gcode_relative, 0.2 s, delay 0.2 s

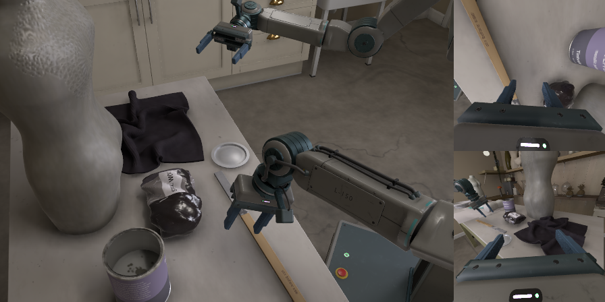R 707 38 171, 9 98 -18, 100 -9 0, 110. L 427 511 79, 31 15 -94, 82 46 34, 55. Camera 247 1005 756, 30 -68 -67, -91 -41 1

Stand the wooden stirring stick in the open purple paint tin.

T2 G91 G1 X-5.1 Y-12.1 Z-2.3 A-7.5 B1.3 C3.8 S55.0
